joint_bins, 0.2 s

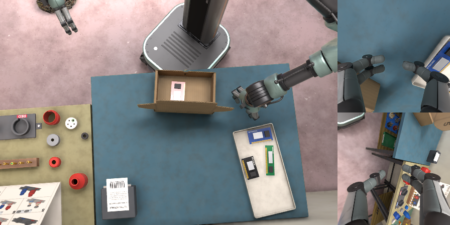R joints 2 22 113 54 -89 -51, 470 -194 1034, 26 55 -79, 33 72 61, 36, tips 0 -27 146, 12 26 146, -12 25 146. L joints -46 72 111 56 -54 -80, 251 460 897, -1 0 -100, 27 96 -1, 34, tips 0 26 129, 12 -25 130, -12 -25 131. Torso joints 871. Base. Camera 604 388 2161, -11 -10 -99, -66 75 0

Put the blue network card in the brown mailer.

128 128 128 128 128 128 73 128 128 128 128 128 128 128 128 128 143 127 100 150 128 66 68 128 128 128 128 128 128 128 128 128 128 128 128 128
